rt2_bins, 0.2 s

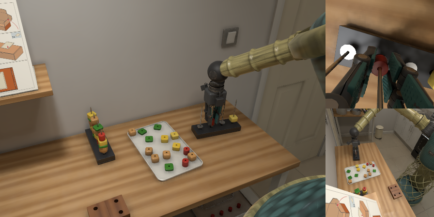R 814 -457 74, 1 0 -100, -23 -97 0, 22. Base. Camera 30 260 814, 72 -42 -55, -50 -86 1

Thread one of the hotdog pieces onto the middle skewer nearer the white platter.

0 128 128 128 128 128 128 166 128 128 128
